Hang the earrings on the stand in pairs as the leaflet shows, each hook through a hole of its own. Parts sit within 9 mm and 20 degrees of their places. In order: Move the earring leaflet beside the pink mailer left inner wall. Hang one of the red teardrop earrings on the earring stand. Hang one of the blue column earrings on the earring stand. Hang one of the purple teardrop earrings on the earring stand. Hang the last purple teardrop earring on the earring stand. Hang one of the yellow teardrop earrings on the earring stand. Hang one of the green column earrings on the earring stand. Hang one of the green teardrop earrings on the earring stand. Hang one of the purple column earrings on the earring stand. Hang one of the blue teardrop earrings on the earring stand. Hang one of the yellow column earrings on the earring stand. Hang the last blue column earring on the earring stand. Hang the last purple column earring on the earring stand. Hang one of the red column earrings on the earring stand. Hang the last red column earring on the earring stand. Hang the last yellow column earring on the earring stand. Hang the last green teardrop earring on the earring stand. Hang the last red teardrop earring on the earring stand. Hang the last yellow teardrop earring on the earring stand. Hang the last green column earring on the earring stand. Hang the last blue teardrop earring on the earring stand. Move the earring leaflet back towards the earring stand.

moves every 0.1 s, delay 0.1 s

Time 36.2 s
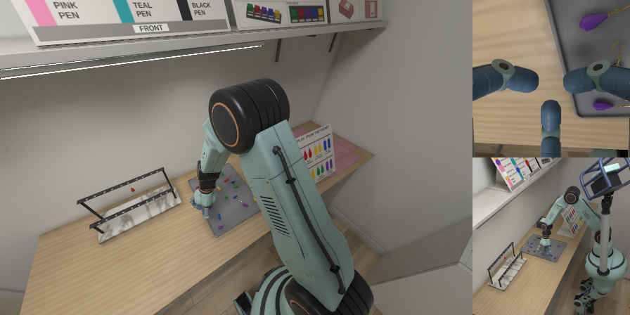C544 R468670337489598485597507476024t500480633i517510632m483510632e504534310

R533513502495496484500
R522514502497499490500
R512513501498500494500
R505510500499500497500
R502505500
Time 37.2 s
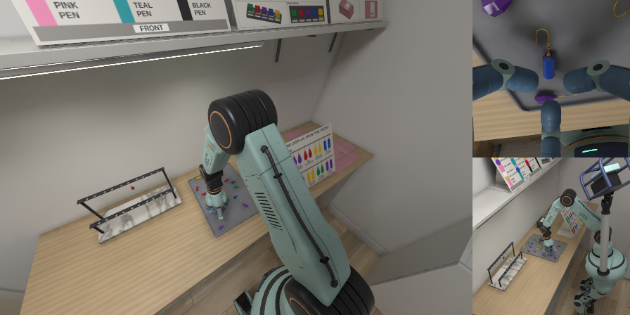C544 R479677337507598479597489479024t500480633i517510632m483510632e502540315

R500505493500501500500
R500510487
R499513491
R499514497
R500511500
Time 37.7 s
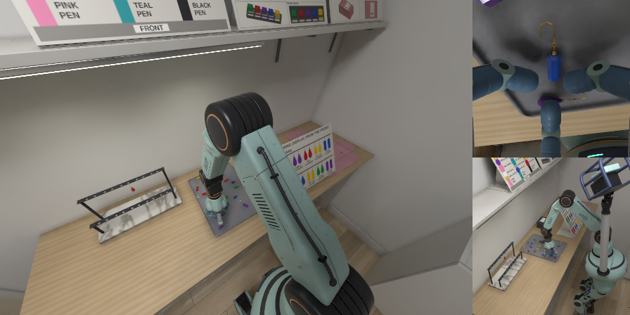C544 R479681334507598479597489478024t500480633i517510632m483510632e501542315

R500506500
R495500499
R492497497
R494497498
hold
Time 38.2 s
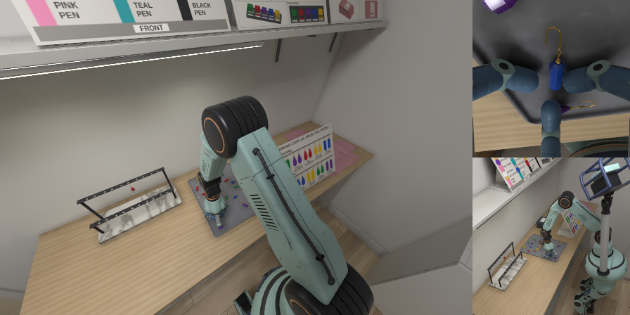C544 R477683333507598479597489478024t500480633i517510632m483510632e499543316

hold
hold
hold
R502502500t500505500i496497501m504498501
R503504500
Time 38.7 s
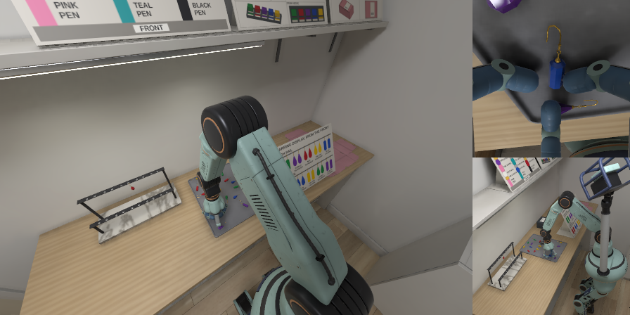C544 R477683333507598479597489478022t500481633i516510633m483509632e499544316

R502503500t500505500i496497500m504498500
Rt500501499i498499498m502499499
Rt500502499i497498498m503498498
hold
hold
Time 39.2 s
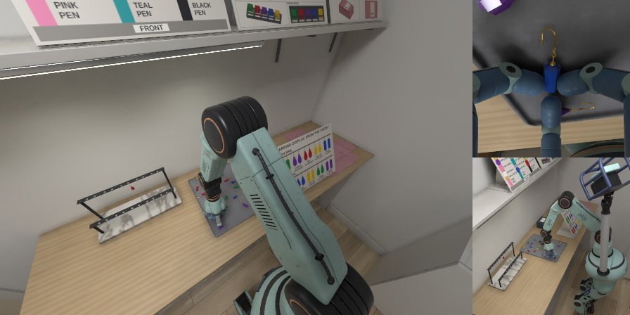C544 R478683333507598479597489478012t500485632i512507632m488507631e499544316

Ri498499499
Rt500502499m501500500
Ri498498499
R499496501500500501500
R495484502502501504500m501499500
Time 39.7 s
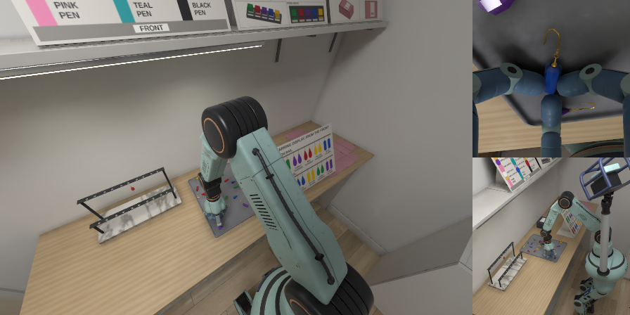C544 R478683333507598479597489478011t500486632i511507632m489506631e499544316

R486474504506503509500
R472469507512505518500
R461470511520503522500
R455473515529495518500i499498499m499501500
R451477515535489513500t500501500m499501501
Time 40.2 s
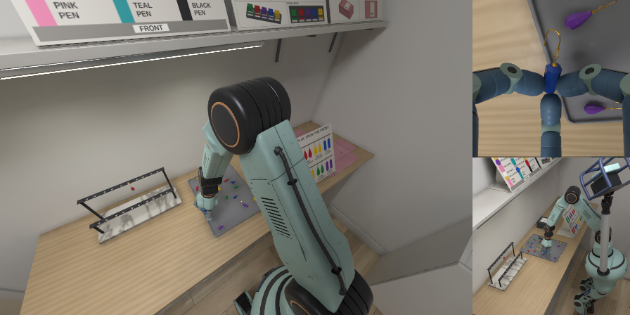C544 R460668339478597509595524480010t500486632i511507632m490506631e504530304

R449478515539488510500i500498500
R450478515539489506500m499501501
R455479514538492499500
R459480514536496491500i499499499
R457479516535502483500
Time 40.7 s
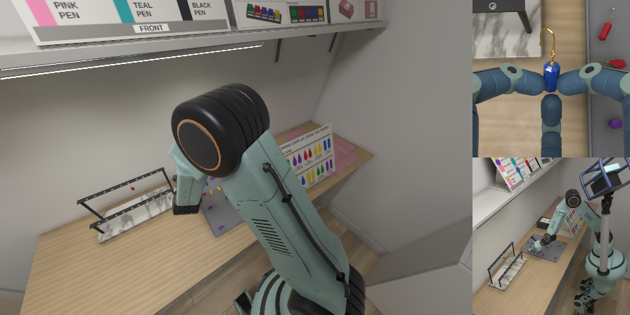C544 R438656348467574559594530515012t500486633i512507633m489507632e495531295

R456479518531508479500t500500499m499500500
R458482521524513480500
R463486523517515484500
R471492524511513491500t500501500
R479498523506510497500t500502499i498498498m502499499
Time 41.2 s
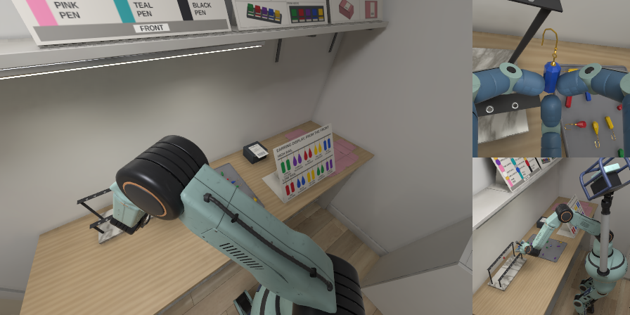C544 R417645361505545589600491499012t500485632i512507632m488507632e470553290

R488502520503506500500
R494504514502502501500
R498502506
R499500502501500501500
Ri499498499
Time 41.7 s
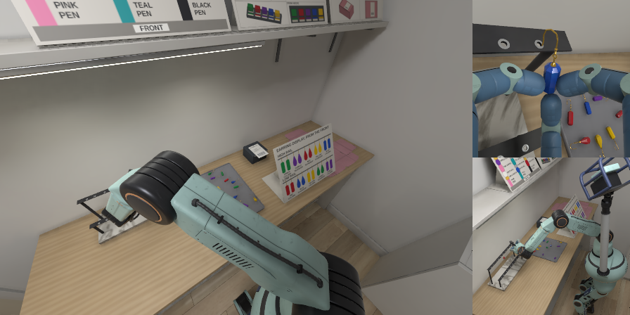C544 R413646368510542590599491493010t500486632i511507632m490506631e467559292

Rm499500500
R500501500m499501500
R499504502t500501500
R499506504
R500505504
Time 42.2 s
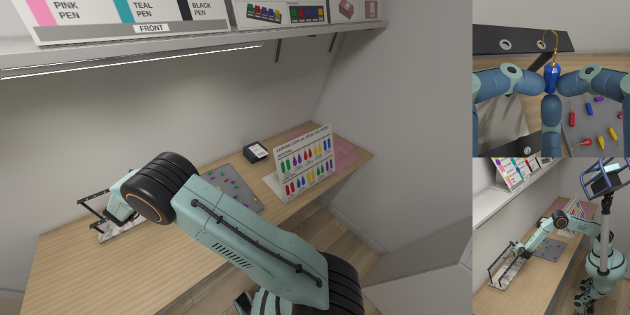C544 R413648369510542590599491493011t500485633i512507632m489507631e466561293

R501503503t500502499m501500500
R501502503
R501502502
Rt500501499m499500500
hold
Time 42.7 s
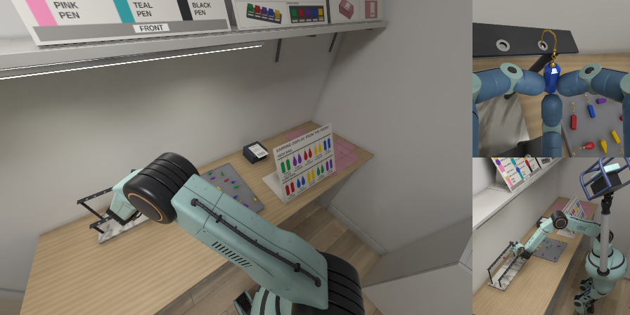C544 R413649370510542590599492493011t500486633i512507632m490507631e466562293

Ri500499500m499500501
Ri499499500
R500501500i498498499m501500500
R501502500
R502503500i499498499
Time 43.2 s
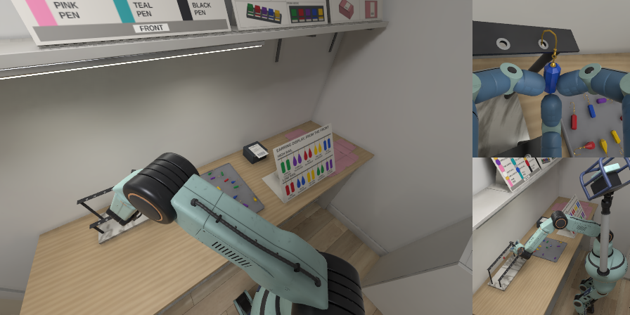C544 R413649370510542590599492493011t500486632i512507633m489507632e466562293

R502504499t500501500i499499499m499500500
R501504498
hold
hold
hold
Ri500499500
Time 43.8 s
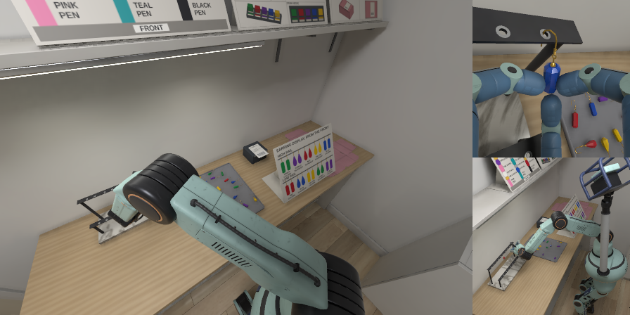C544 R414651369510542590599492493011t500486633i511507633m488507632e466562293

Rt500500499i500499500
Rt500498500i502501500m498501500
Rt500496500i503502500m496502500
Rt500494500i505503500m495503500
Rt500496500
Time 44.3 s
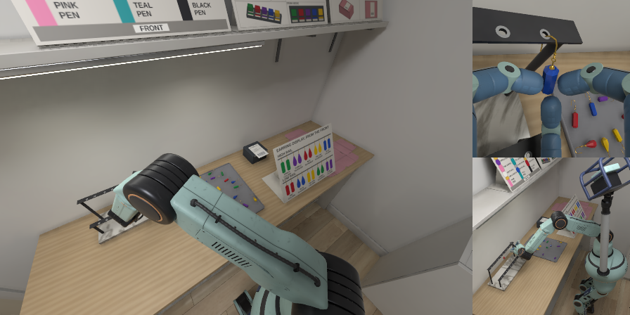C544 R414651369510542590599492493016t500483633i513508633m486508632e466562293

hold
Rm499501501
R502499496500498499500
R505497487499495495500i501500500
R508497480498489488500
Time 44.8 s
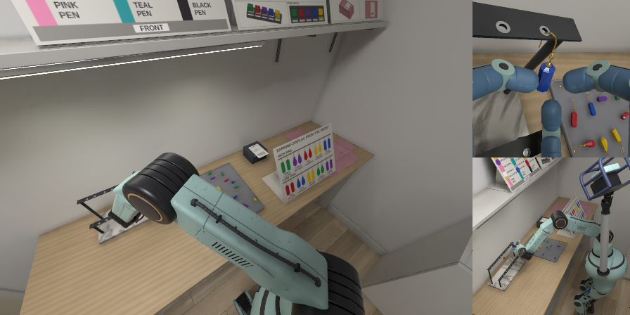C544 R415651368509542590599490495024t500480633i517510633m483510633e466562293

R510499482497481479500
R511501487497474472500
R512503491498472470500
R512503493499472470500
R512504494500472470500
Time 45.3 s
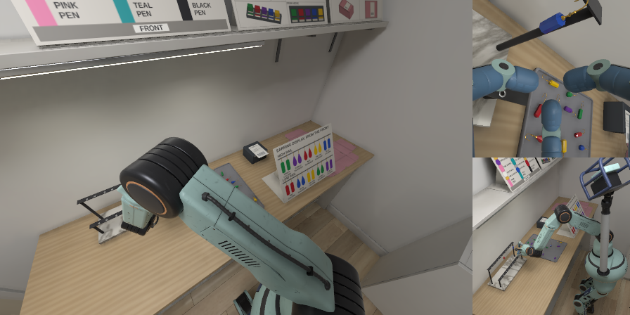C544 R420651360491546589579449535024t500480633i517510633m483510633e472551291

R512504495500472470500
R511504496501471470500
R511503497502471472500
R511503497503471472500
R510504497504470472500
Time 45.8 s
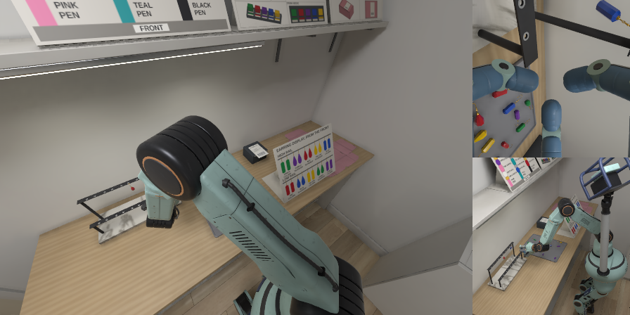C544 R426653357471555578504419559024t500480633i517510633m483510633e482541294

R510504497505470473500
R510504498506470473500
R509503499507469473500
R509503499508469474500
R509503498509468475500
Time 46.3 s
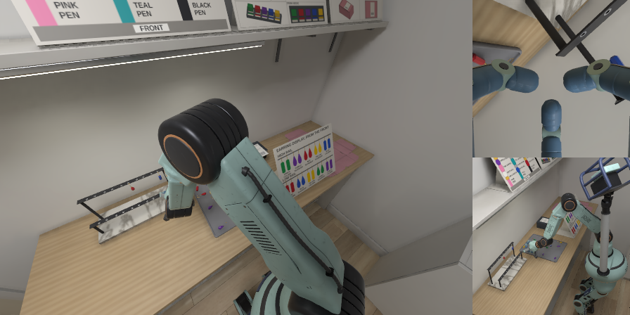C544 R430655356461564566441427535024t500480633i517510633m483510633e488537297

R508504498509468476500
R508503499509468477500
R509503499510468477500
R509503499511468477500
R509504499511468477500
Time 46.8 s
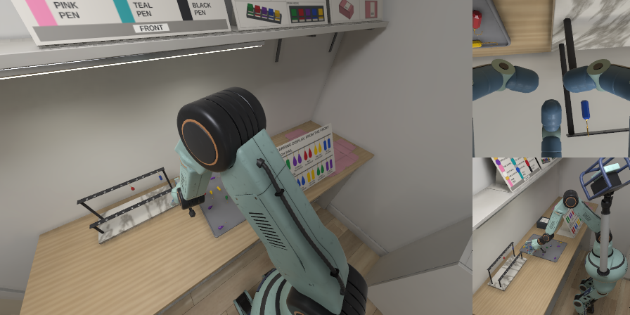C544 R435658354455573552411467470024t500480633i517510633m483510633e495533300

R510504499509467477500
R516506498503471478500
R528511497490480479500
R537514497482486478500
R540514497482483479500
